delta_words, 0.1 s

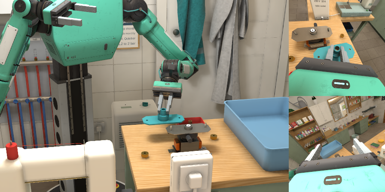R -186 229 1273, 96 7 -26, -27 17 -95, 110. L 73 614 1408, -19 55 -82, -97 0 23, 21. Base. Camera 733, 0 37 93, 100 0 0

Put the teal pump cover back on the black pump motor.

R right 0 L right 29 up 26 near 32 tipaway 0 close 21 B500500500
